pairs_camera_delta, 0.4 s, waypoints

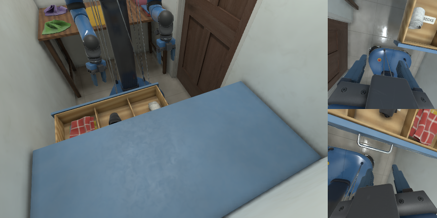R -377 -162 948, -6 78 63, -61 47 -64, 48. L 13 -296 958, 2 68 73, -91 31 -27, 76. Base. Camera 1444, 2 -61 -79

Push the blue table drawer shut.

R: position x=+5 y=+5 z=+7 rotation rx=-5.6 ry=-9.2 rz=-8.7 grip=-4 | L: position x=+0 y=+0 z=+0 rotation rx=+0.4 ry=+0.1 rz=-0.1 | base forward=+0 left=+0 turn_left=+0.0
